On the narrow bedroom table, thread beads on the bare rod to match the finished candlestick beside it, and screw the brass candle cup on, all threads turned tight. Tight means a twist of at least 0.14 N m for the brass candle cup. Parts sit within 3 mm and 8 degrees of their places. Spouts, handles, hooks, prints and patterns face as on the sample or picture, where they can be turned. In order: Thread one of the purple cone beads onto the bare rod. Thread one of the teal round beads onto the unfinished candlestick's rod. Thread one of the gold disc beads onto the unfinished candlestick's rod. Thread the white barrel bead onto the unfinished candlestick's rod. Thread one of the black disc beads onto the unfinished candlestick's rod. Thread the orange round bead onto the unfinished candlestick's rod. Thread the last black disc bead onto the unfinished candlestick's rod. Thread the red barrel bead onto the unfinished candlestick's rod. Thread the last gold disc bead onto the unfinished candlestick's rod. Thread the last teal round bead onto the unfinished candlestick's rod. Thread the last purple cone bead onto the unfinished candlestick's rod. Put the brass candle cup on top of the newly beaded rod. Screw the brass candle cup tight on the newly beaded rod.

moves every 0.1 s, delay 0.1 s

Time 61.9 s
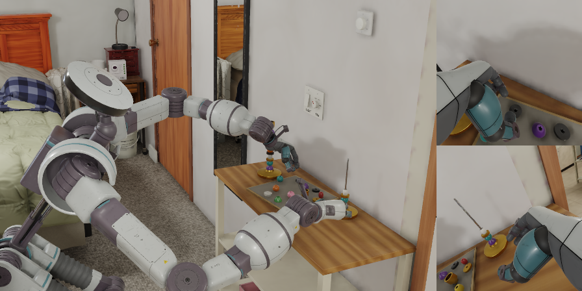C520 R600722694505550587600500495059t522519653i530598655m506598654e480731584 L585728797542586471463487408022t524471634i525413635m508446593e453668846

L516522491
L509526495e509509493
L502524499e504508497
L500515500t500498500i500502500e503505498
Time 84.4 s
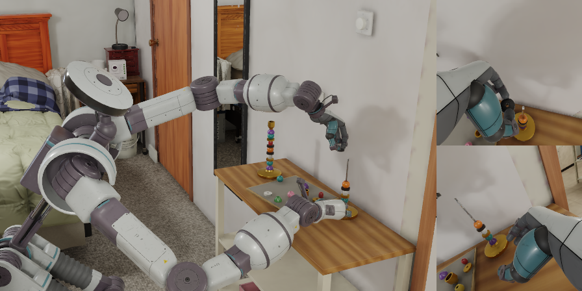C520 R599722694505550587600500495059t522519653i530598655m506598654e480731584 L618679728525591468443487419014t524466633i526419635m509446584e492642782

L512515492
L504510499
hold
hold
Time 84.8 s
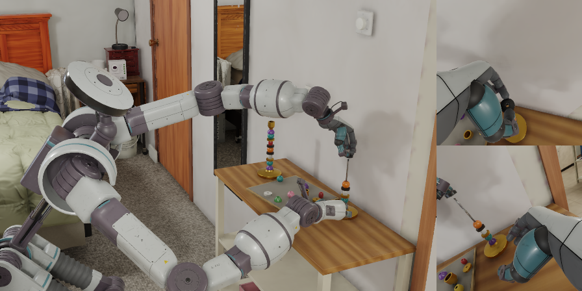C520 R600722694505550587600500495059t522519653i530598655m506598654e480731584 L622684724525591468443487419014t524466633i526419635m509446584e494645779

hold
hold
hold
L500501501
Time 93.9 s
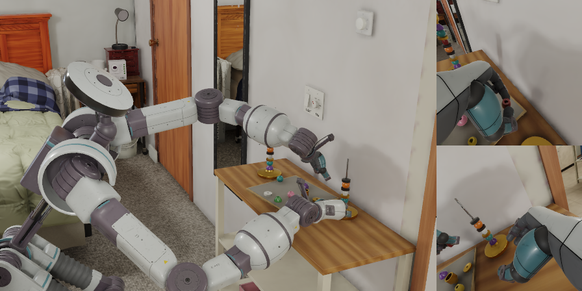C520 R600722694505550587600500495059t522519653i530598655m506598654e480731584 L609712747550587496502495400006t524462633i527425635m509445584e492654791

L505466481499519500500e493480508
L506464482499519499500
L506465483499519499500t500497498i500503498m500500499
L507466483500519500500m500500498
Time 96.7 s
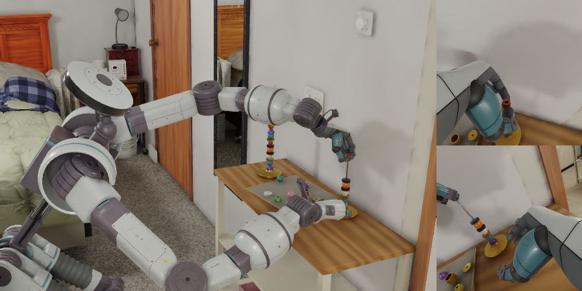C520 R600722694505550587600500495059t522519653i530598655m506598654e480730584 L623688723539586468443495418006t525462633i527425635m509445584e492647786

L500501499
L500508499
L500517500
L500526500
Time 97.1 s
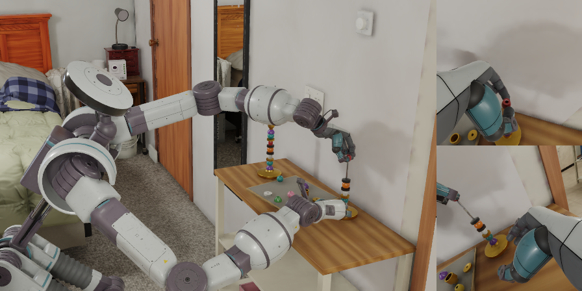C520 R600722694505550587600500495059t522519653i530598655m506598654e480730584 L623690723539586468443495418006t525461633i527425636m509445584e493648787

L500530500e502511502
L500530499e502509501
L500524499
L499518500
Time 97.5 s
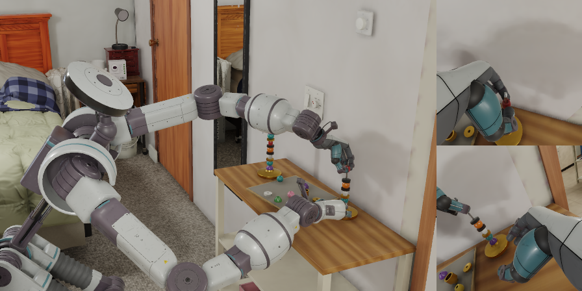C520 R600722694505550587600500495059t522519653i530598655m506598654e480731584 L623702723539586468443495418006t525461633i527425635m509445584e493653787

L500513500
L500509500t500499500i500501500
Lt500501500i500499500
hold
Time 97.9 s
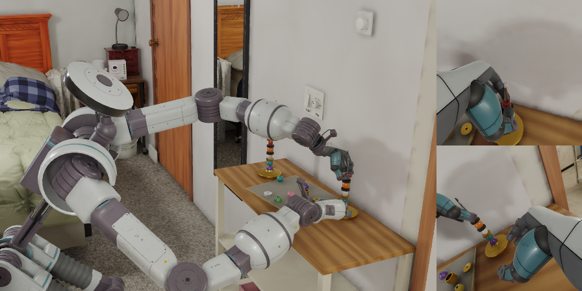C520 R600722694505550587600500495059t522519653i530598655m506598654e480731584 L623706723539586468443495418006t525462634i526425636m509445584e494655788

Lt500501500i500499500
L500500500t500501500i500499500
Lt500503500i499497500
Lt500506500i499493500m500500503
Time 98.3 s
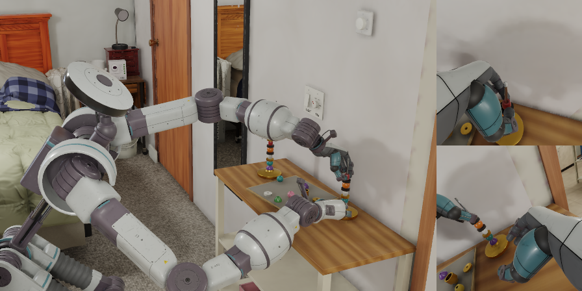C520 R600722694505550587600500495059t522519653i530598655m506598654e480731584 L623706723539586468443495418009t525463634i526423636m509445584e494655788

Lt500504500m500500505
Lt500501500m500500506
Lm500500505
L498500501i500500499
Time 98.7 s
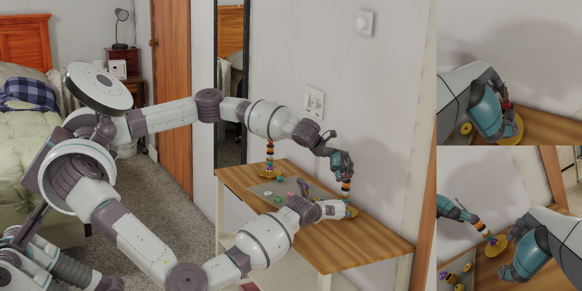C520 R600722694505550587600500495059t522519653i530598655m506598654e480731584 L623706723539586468443495418016t524467634i525417636m509446590e494655788

L489498508
L478497517500501501500t500501500i500499500m500500501
L469504528500503502500t500504500i500496500e482497543
L466516534500505504500e479499546
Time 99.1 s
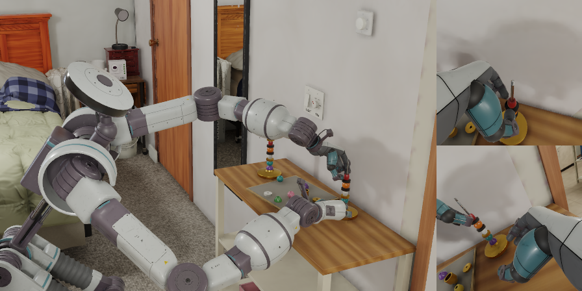C520 R600722693505550587600500495059t522519653i530598655m506598654e480731584 L617706727538587468442495419016t524467634i525416635m509446592e489654798

L468528538500507506500
L472532537500509507500
L472539537501510507500
L475535535501510506500e478511536
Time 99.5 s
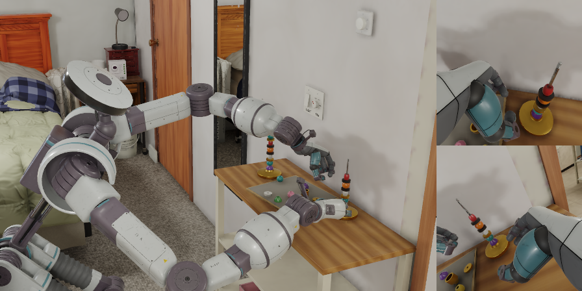C520 R600722694505550587600500495059t522519653i530598655m506598654e480730584 L603717742528589465435491425021t524471634i526413635m509446593e480658816

L479528529501508505500
L484519520500506504500
L491509510
L497504503
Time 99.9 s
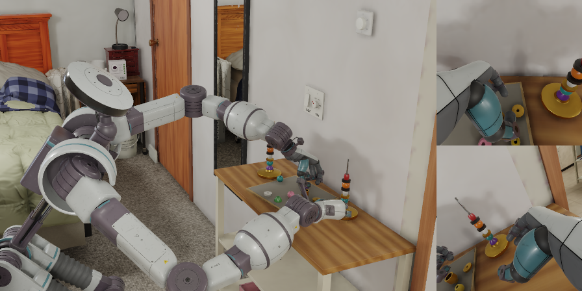C520 R600722694505550587600500495059t522519653i530598655m506598654e480731584 L595727752519591463428488432021t524471634i526413635m509446593e474661825

L501500500500500501500
hold
hold
L509504491
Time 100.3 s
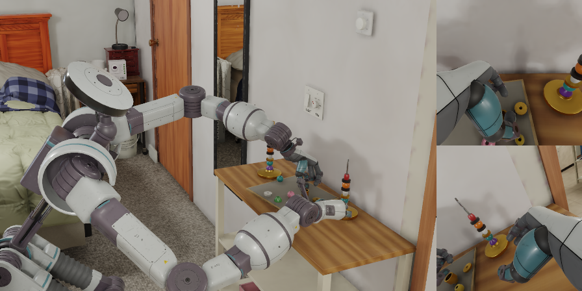C520 R600722694505550587600500495059t522519653i530598655m506598654e480731584 L595728752518591463428487432021t524471634i526413635m509446593e474661825

L516510483
L516521482
L510528489e510510487
L504526496
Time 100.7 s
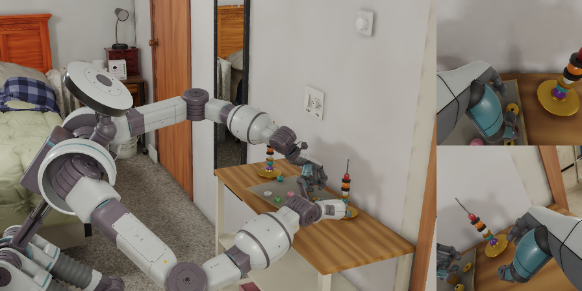C520 R600722693505550587600500495059t522519653i530598655m506598654e480731584 L600734747518591463428486432021t524471634i526413635m509446593e480665818

L501517499t500498500i500502500
L499510500t500495500i500505500
L500504500
Li500504501
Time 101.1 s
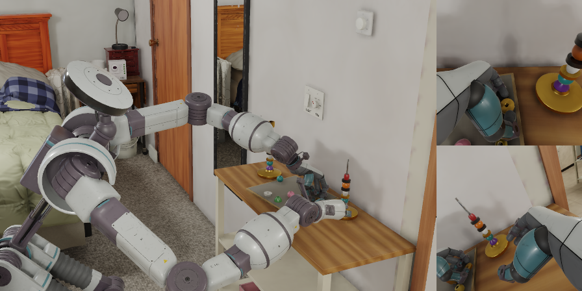C520 R600722694505550587600500495059t522519653i530598655m506598654e480730584 L601740747518591463428487432015t524467634i526417635m509446593e480667818

L500502500i501504501
Lt500503499i500500501
Lt500501499i500501499m500500499
Lt500499499m500501496
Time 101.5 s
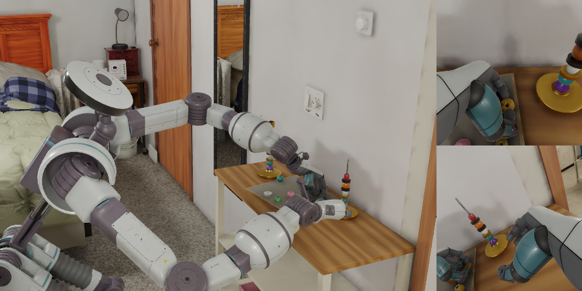C520 R600722694505550587600500495059t522519653i530598655m506598654e480730584 L601740747519591463428487432015t524468633i526419635m509446593e480667818

L500501499t500497499i500503499
L500500499m500500496
Lm500500496
Lm500500496
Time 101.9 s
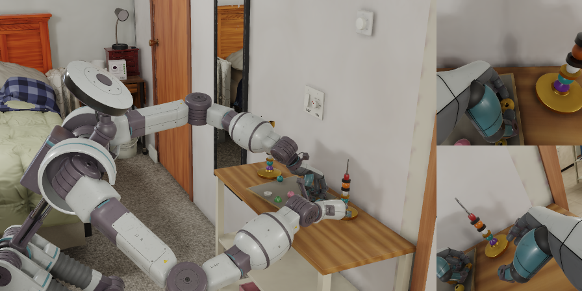C520 R600722694505550587600500495059t522519653i530598655m506598654e480730584 L601740747518591463428487432014t524466633i526419635m509446588e480667818

Lt500499500i500502500m500499497
L500500500
hold
L500498500m500500501
L500487500
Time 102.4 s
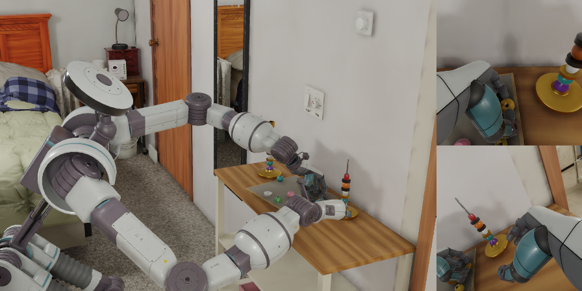C520 R600722694505550587600500495059t522519653i530598655m506598654e480730584 L601740747518591463428487432014t524466633i526419635m509445584e480667818

L501472499
L503457495500499500500t500498499i501503499e502480495
L506449491500497500500e504473489
Re500499500 L510446486501496500500e508473482
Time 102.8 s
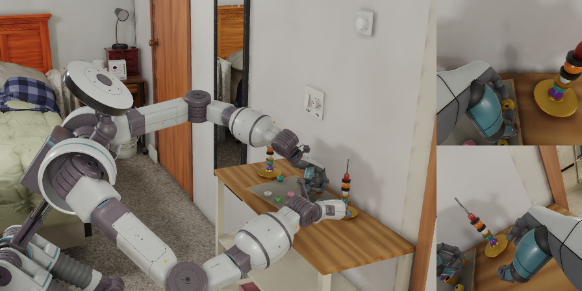C520 R600722694505550587600500495059t522519653i530598655m506598654e480731584 L601727745519591463429487431014t524466634i526419635m509445585e480660816

L513446483501495500500e510474477
L513451481500494501500e512476472
L515448481500493500500e511475470
L514447481500493500500e510476469
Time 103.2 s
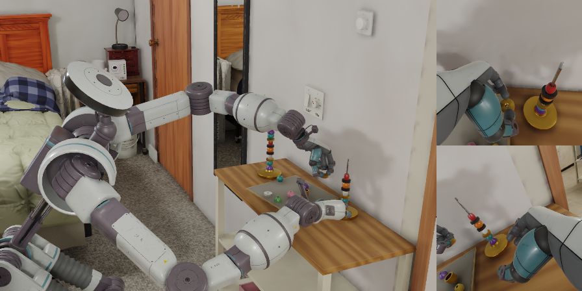C520 R600722694505550587600500495059t522519653i530598655m506598654e480730584 L607706739521591464434486426014t524466634i526419635m509445585e485650806

L513449480501494500500m500500499e510479467
L515449479500494500500e511477462
L518456478500494500500e511481458
L523473478m500500499e512490457
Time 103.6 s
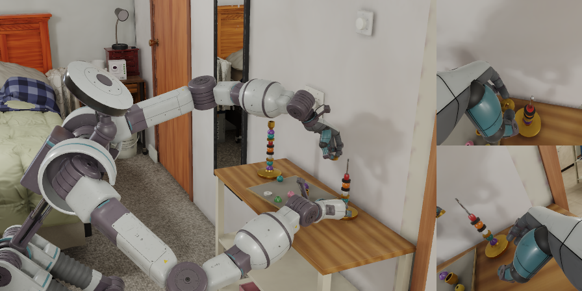C520 R600722694505550587600500495059t522519653i530598655m506598654e480730584 L614682729524591466442486420014t524466634i526419635m509445584e489641791

L526493479501498499500
L521509485
L512514492
L504511498
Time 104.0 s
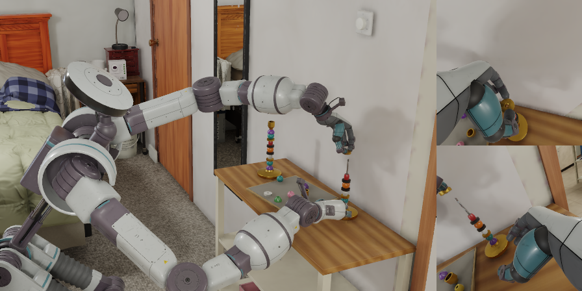C520 R600722693505550587600500495059t522519653i530598655m506598654e480731584 L622682723525591468443487419014t524466634i526419635m509445584e494643778

hold
Li500503499
Lm500500501
hold
